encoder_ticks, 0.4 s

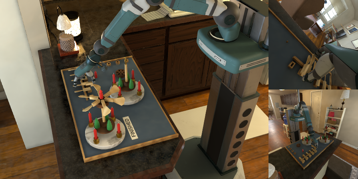R joints 22 66 77 2 -16, 687 -252 999, -8 -15 -99, 99 -16 -5, 54, tips 15 0 125, 15 95 126, 7 44 63. Torso joints 882. Base. Camera 955 994 2008, -31 -70 -65, -91 41 -1
2303,2796,2919,2076,1864,54,15,0,125,15,95,126,7,44,63,882,0,0,2048

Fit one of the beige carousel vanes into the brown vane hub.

2387,2742,2993,2061,1863,40,15,16,125,15,80,127,7,44,63,882,0,0,2048
